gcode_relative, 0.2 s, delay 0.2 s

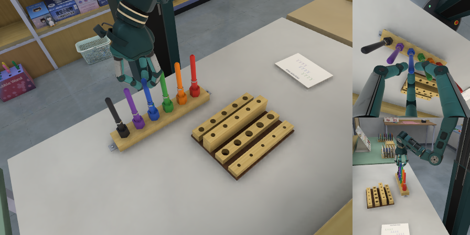R 319 -250 170, 0 1 -100, 10 99 1, 18, tips 0 -17 152, 16 9 152, -15 8 152. Camera 746 -411 546, -56 31 -77, 59 80 -11

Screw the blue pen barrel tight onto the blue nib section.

G91 G1 X0.3 Y-0.7 Z0.5 A0.1 B-0.3 C12.3 S13.6
M100 (thumb) 0.0 4.7 0.8
M100 (index) -3.2 -2.4 0.8
M100 (middle) 4.7 -2.7 1.2
